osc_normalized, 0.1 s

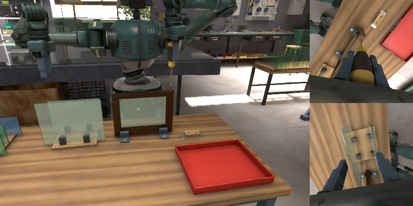R 373 -386 1072, 0 0 -100, -100 1 0, 57. L 393 104 1120, 0 2 -100, 93 36 0, 29. Base. Camera 1179 -109 1279, -90 16 -41, 18 98 1

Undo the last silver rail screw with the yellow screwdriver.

[0.000, 0.000, 0.000, 0.000, 0.000, 0.000, -0.03, 0.002, 0.003, 0.000, -0.006, -0.003, 0.351, 0.98, 0.000, 0.000, 0.000]
